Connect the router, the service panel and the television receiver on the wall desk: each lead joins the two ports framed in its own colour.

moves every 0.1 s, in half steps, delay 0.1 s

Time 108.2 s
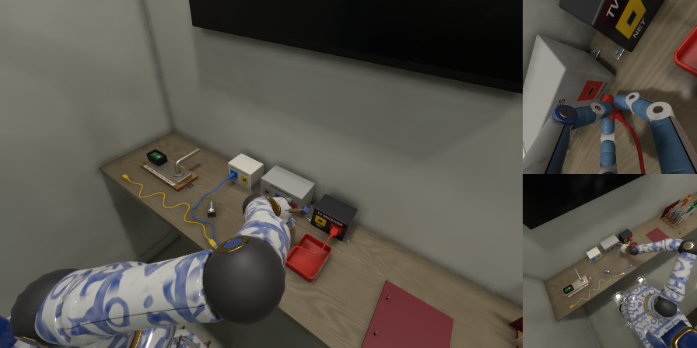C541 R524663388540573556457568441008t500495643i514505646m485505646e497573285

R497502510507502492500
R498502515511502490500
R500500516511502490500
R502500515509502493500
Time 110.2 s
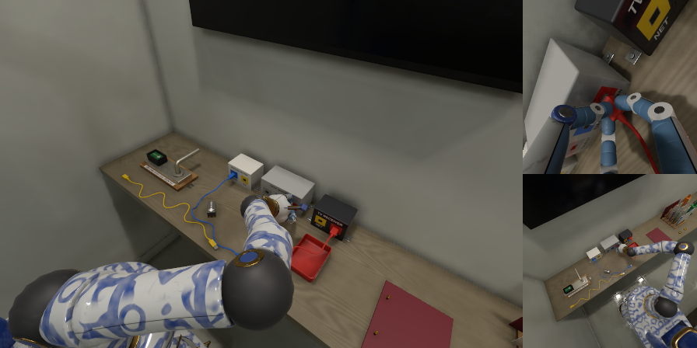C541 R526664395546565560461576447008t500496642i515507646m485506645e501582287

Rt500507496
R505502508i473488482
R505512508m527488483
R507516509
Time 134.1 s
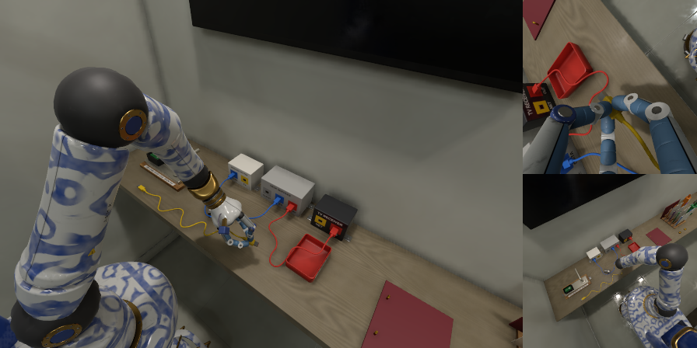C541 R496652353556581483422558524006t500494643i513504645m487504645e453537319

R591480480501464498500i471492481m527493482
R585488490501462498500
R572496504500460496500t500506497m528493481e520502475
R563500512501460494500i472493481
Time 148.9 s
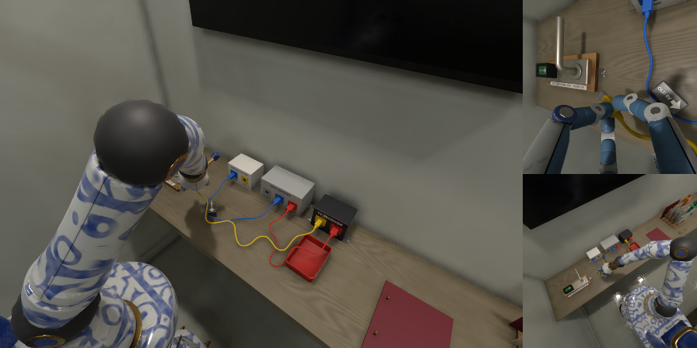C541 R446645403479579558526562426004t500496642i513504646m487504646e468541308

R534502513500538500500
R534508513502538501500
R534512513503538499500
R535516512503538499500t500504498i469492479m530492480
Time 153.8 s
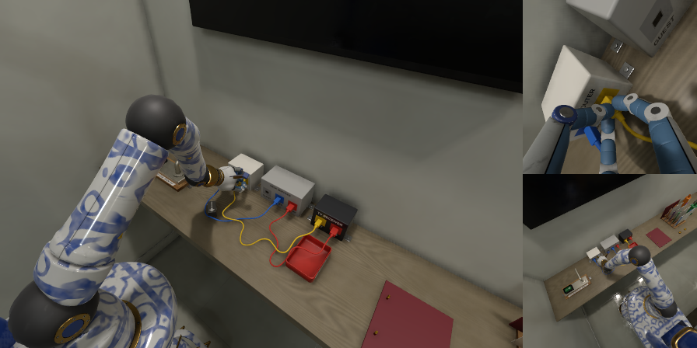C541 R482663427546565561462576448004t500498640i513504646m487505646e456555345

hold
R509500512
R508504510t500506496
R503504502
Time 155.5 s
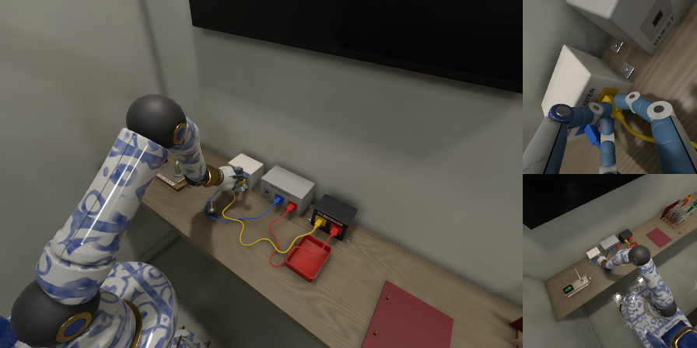C541 R482663427546565561462576448011t500494641i516505646m484505645e456555344

Rt500489504i503505501m498504501
Rt500493503
R496490495
R491478488t500496501i499500500m500501500
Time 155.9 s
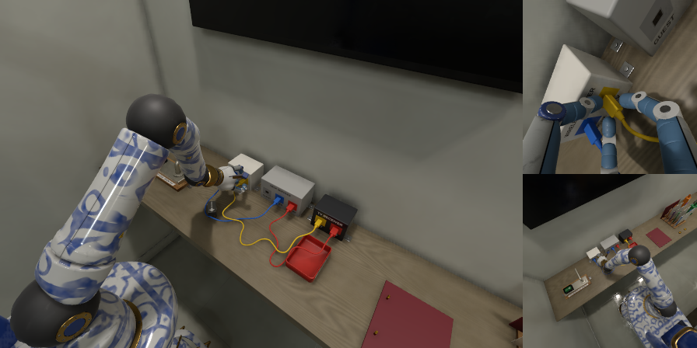C541 R482663427546565561461576448026t500481646i520511647m481510646e456555345

R485462479496500502500
R480448472491500507500t500498500i500501500
R475442464484500511500t500494500i505503500m495503500
R475440460480500514500t500488500i510506500m490506500
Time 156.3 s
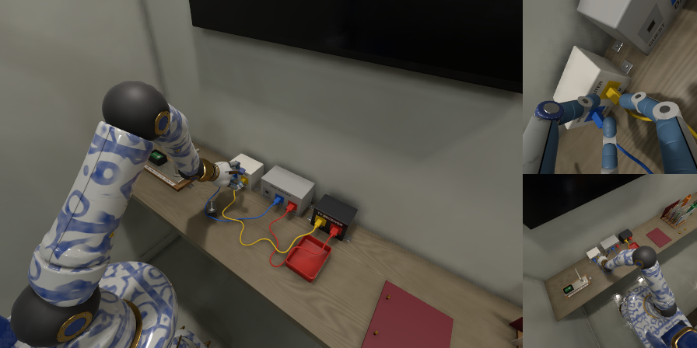C541 R478654422544568558459573445029t500477646i519511647m481511646e452548339

R471438459480500514500t500484500i514508500m486508500
R464432455486500512500t500483500i516509500m484509500
R458426449491500507500
R457426444495500504500
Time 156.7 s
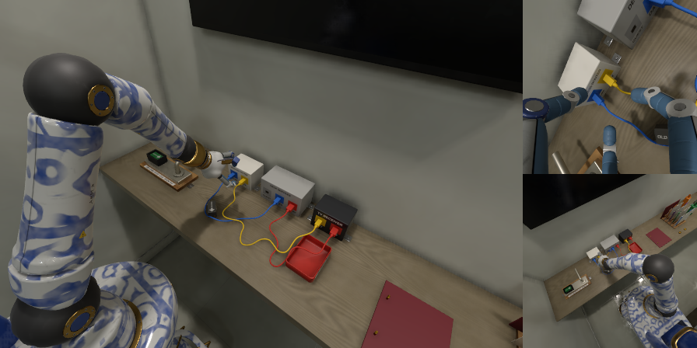C541 R472641413537578550453563438065t500458647i535520647m465520647e438536328

R460432446
R466440452
R473454463
R485476482
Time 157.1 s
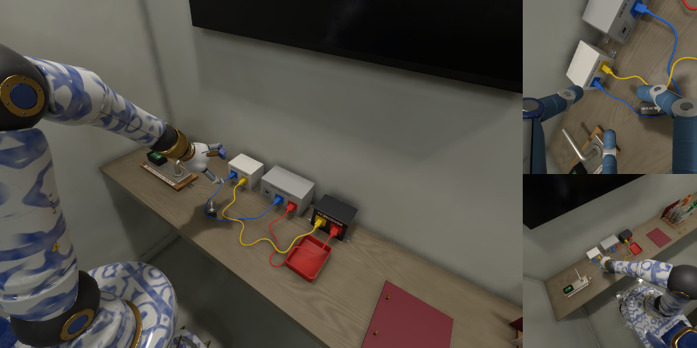C541 R464627402537578550453562437074t500455646i539522647m461522646e430528311

hold
hold
hold
hold
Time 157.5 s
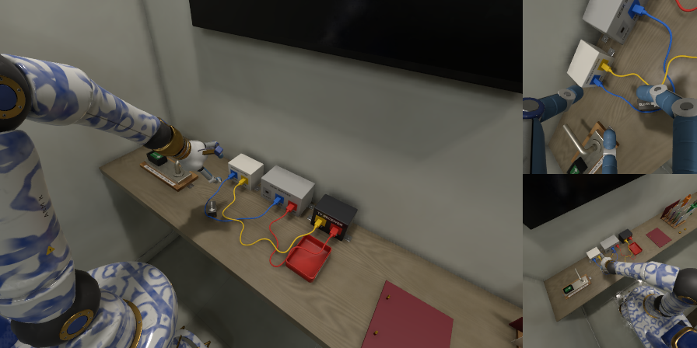C541 R463626401537579549453562437074t500455646i539522647m461522646e428526307

hold
hold
hold
hold
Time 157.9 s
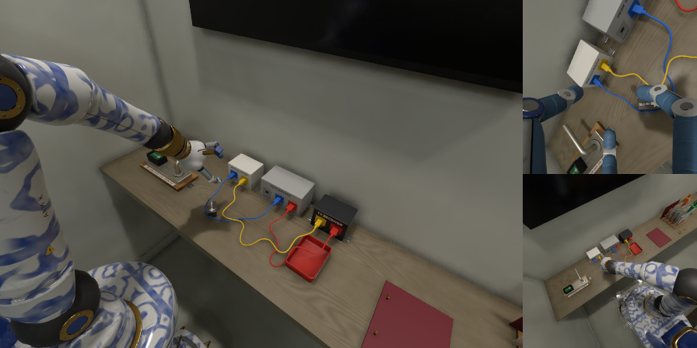C541 R463626401537579549453561437074t500455646i539522647m461522646e428526307

hold
hold
hold
hold
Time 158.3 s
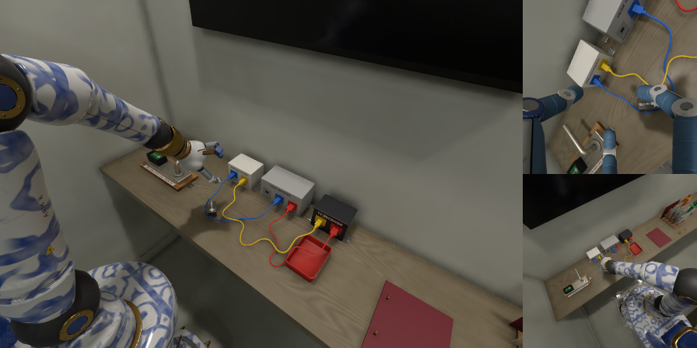C541 R463626401537579549453561437074t500455646i539522647m461522646e428526307

done
